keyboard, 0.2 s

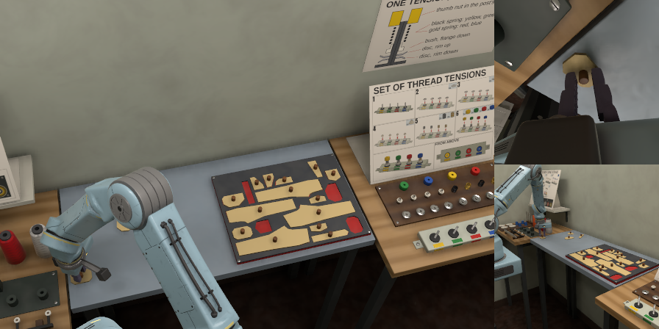R -361 1321 686, 0 100 0, 22 0 98, 18. Base. Camera 1343, 4 78 63, 100 -5 0

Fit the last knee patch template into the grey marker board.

> f1 w1 x2
